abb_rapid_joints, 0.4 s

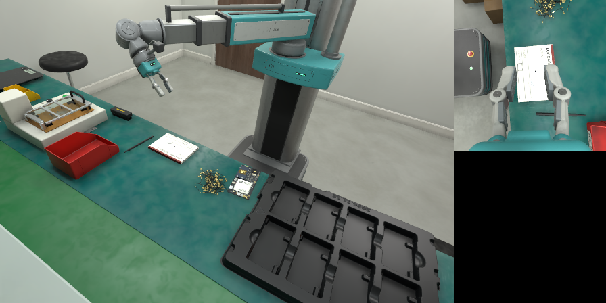R joints 31 86 91 42 -110 69, 621 -197 970, 3 71 -71, 100 -5 0, 28. Torso joints 607. Camera 1171 316 1348, -69 -34 -64, -50 86 8
MoveAbsJ [30.7,85.9,90.8,41.6,-109.5,69.4], vmax, fine, tool0;
g_MoveTo 27.8;
Set_torso [607.5];

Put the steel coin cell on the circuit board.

MoveAbsJ [30.9,86.4,91.3,42.6,-110.0,69.6], vmax, fine, tool0;
Set_torso [559.7];
